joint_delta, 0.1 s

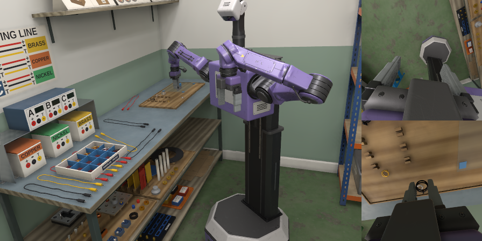R joints 145 58 -96 66 67 -79 -42, 24 -800 93, 0 0 -100, -78 -62 0, 28. L joints 152 77 66 130 0 -141 111, 317 280 302, 0 0 -100, 0 -100 0, 94. Torso joints 712. Base. Camera 998 1227 714, -41 -83 -37, -88 46 -8

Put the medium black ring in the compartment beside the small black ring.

R493494508504496504504473 L490495500492488507488500 B510500512
